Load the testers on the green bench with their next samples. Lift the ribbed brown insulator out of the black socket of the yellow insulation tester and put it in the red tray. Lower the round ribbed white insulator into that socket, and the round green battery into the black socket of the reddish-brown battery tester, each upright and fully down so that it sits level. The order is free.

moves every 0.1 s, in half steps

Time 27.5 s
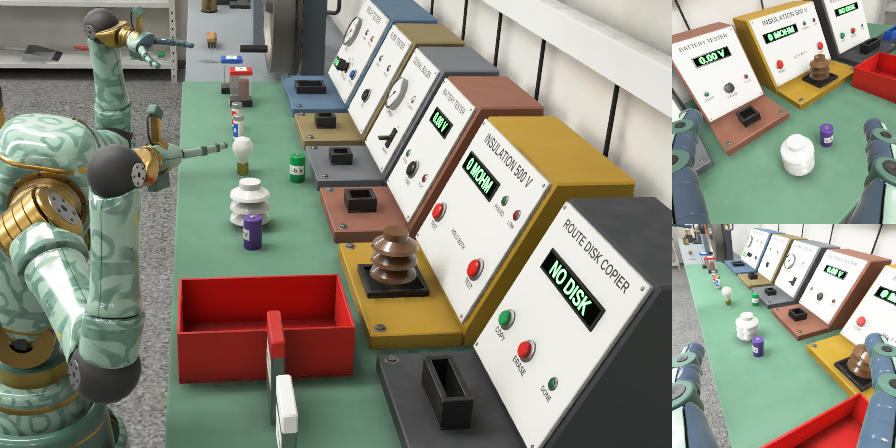C524 R454601539537511592593486465083t500451596i500549597e433658490 L430600664586518453450520416083t500550596i500451597e393654692

R498498500 L498498500
R498500500 L498500500
hold
Re500502506 Le504502496
Re498502510 Le506502492
Re496504514 Le508504490
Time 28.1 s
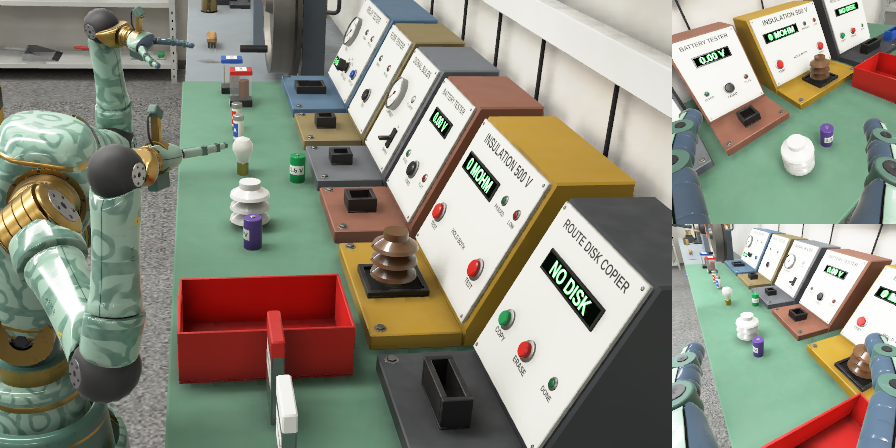C524 R454601539537511592593486465083t500451596i500549597e433658491 L430600664586518453450520416083t500550596i500451597e394654692

Re496504516 Le508504488
R498502500e494504518 L498502500e508504486
Re492504520 Le508504482
Re490502522 Le508502480
Re488500524 L498500498e508502476
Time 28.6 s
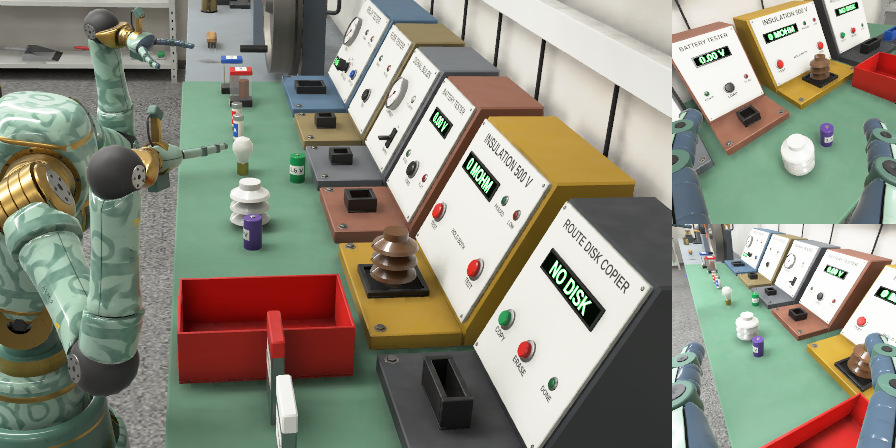C524 R454601539537511592593486465083t500450596i500549597e431659495 L430600664586518453450520416083t500550596i500451597e396655687

R498500498e484500524 Le508502474
Re482498524 Le506500472
Re482498526 Le506500470
Re480496526 Le504498468
Re478494526 Le502498466
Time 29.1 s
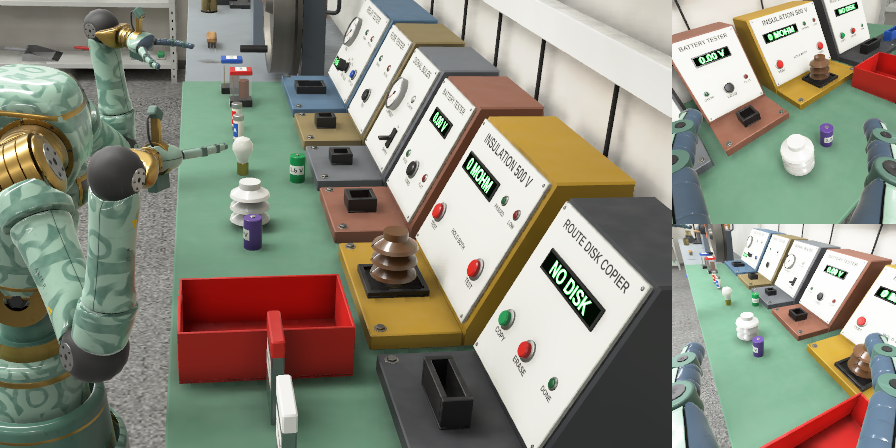C524 R454601539537511592593486465083t500450596i500549597e427658502 L430600664586518453450520416083t500550596i500451597e397655680

Re476492526 Le500496466
Re476492526 Le500494464
R498498500e476490526 L498498500e500494464
Re476488526 Le498492462
Re474486528 Le498490460
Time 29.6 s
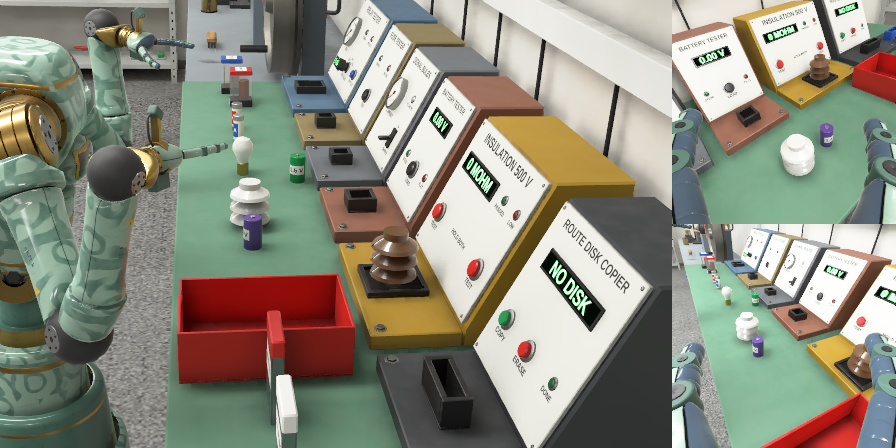C524 R454601539537511592593486465083t500450596i500549597e420656509 L430600664586518453450520416083t500550596i500451597e397653670

Re476488524 Le498490466
Re482488516 Le498492474
R498498498e488490512 L498498500e498494482
Re492492508 Le498494486
R498496500
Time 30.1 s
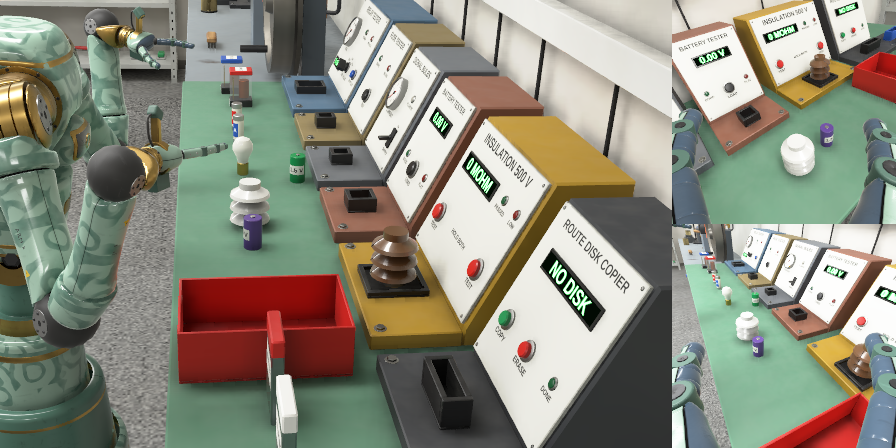C524 R454601539537511592593486465083t500450596i500549597e415653514 L430600664586518453450520416083t500550596i500451597e396651663

hold
hold
hold
Re490496494
Re466492470
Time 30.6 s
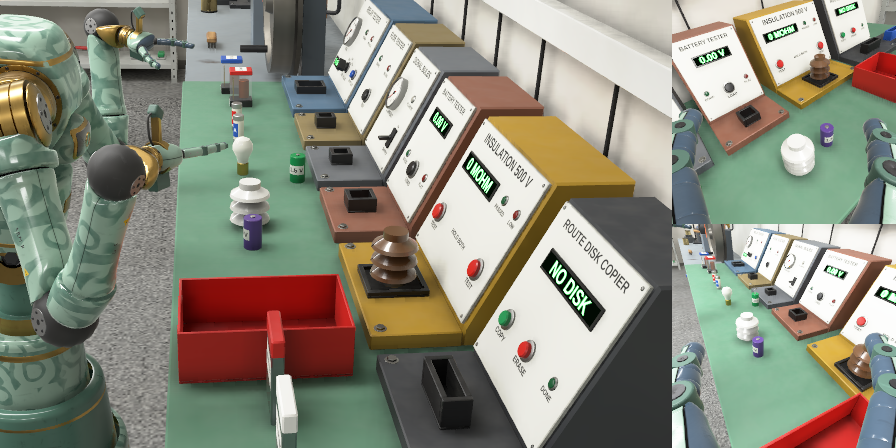C524 R454601539537511592593486465083t500450596i500549597e415653513 L430600664586518453450520416083t500550596i500451597e396651663

Re448484448 L496498498
R496500498e441478439
Re443470440
Re447464442
Re454462450
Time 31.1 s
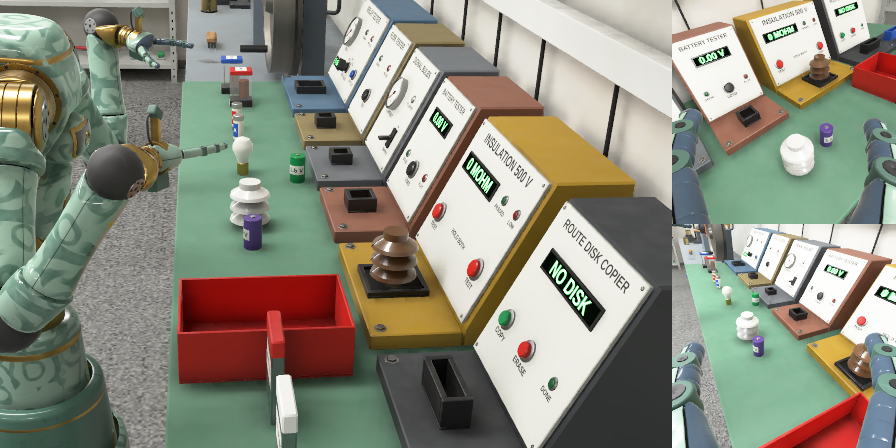C524 R454601539537511592593486465083t500450596i500549597e400646499 L430600664586518453450520416083t500550596i500451597e396651663

R498498500
hold
hold
R518508510496506504500 L512514512498492506500t500493500i500510500e474508498
R540522522492514510500 L528532526498484512500t500488500i500512500e446512496
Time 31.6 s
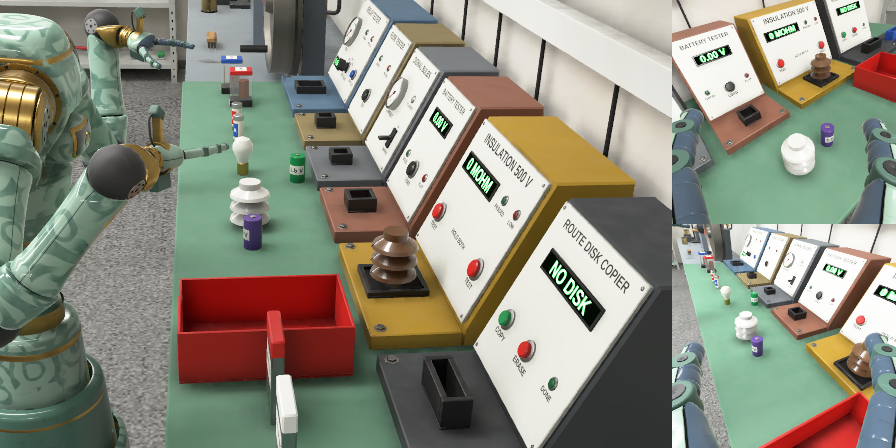C524 R456602540538512592592487463083t500450596i500549597e397643495 L431601665587519454451519415083t500548597i500453597e394652663

R562534533488522516500 L544548538498476518500t500489500i500511500e430510497
R576540539484528520500 L556560548496472522500i500501500e442506497
R584544543482530522500 L560568551496468526500t500490501i500518500
R586546543482532522500 L562568551496466526500t500502500i500503500
R586546543482532522500 L562566551496468526500t500501499
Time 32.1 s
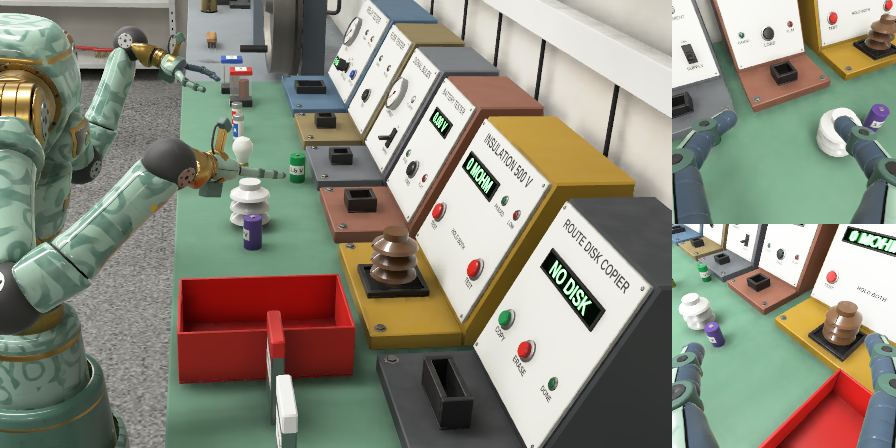C524 R477613550555533577582497443083t500450596i500549597e408632488 L446618677590537477472508404052t500534597i500471598e383654661

R586546543482532522500 L560566551496468526500t500500499i500501499
R586546543482530522500 L560568551496468526500t500498499i500497499
R586546545482530524500 L562566551496466526500t500499500
R586546545482530524500 L562566551496466526500i500497500
R582544545482530522500 L560564551496468524500
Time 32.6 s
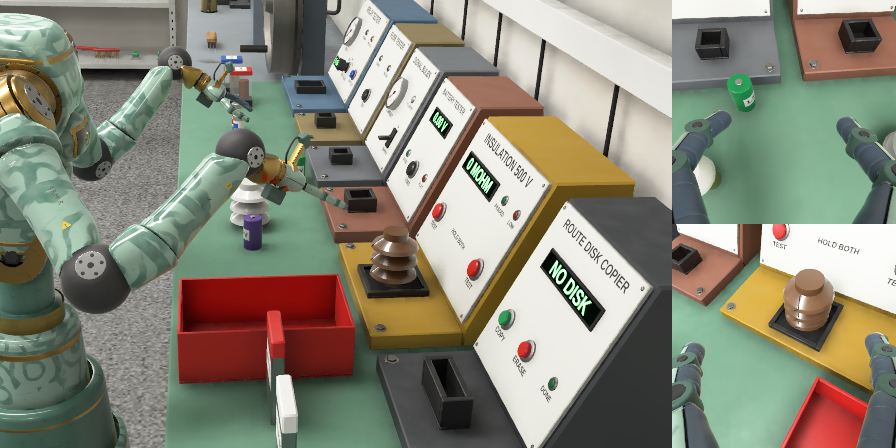C524 R502627561563557553563502422083t500450596i500549597e432632502 L464637692581558501501500400057t500534596i500466597e389652663

R572538541484528518500 L552558546498472522500
R562532533486522514500 L544548538498476518500
R546524524490516512500 L534536528498482514500
R532516516494512510500 L524524518498488510500
R516508508 L510510508500492504500
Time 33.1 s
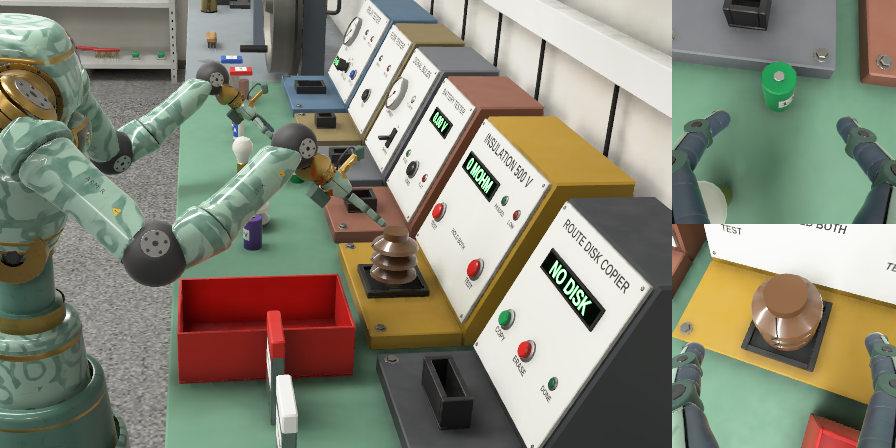C524 R517635569563570534547500412083t500450596i500549597e445631518 L475649701570570514520500402058t500535596i500466597e398649665

R502502502498502500500
L498498498500500500500
hold
hold
hold
R498498498
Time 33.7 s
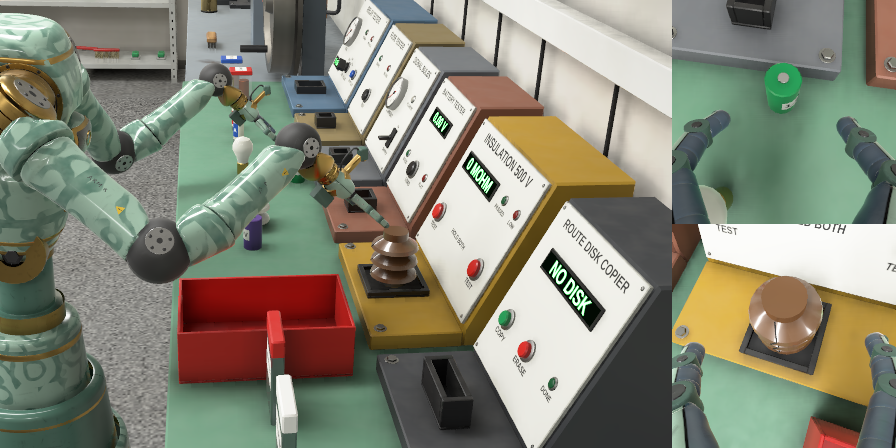C524 R518636570563571533546499411083t500450596i500549597e446631519 L476650702569571515522500402058t500535596i500466597e398649665

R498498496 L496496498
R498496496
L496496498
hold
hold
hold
